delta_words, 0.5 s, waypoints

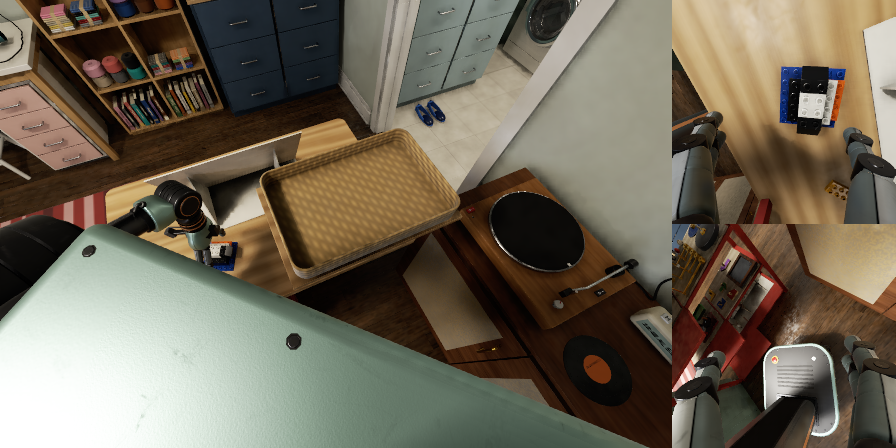R 208 904 -18, -14 81 57, 86 39 -34, 126, tips 0 -75 146, 12 74 147, -12 74 147. L -340 740 300, 0 99 -14, -1 14 99, 126, tips 0 76 145, 12 -74 147, -12 -73 146. Base. Camera 1669, 0 88 47, 100 0 0

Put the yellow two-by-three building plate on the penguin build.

R right 0i500500500m500500500 L right 11 up 15 away 3 tipaway 11 ccw 17 tipleft 3 close 32t500483501i500521500m500522500 B500500500
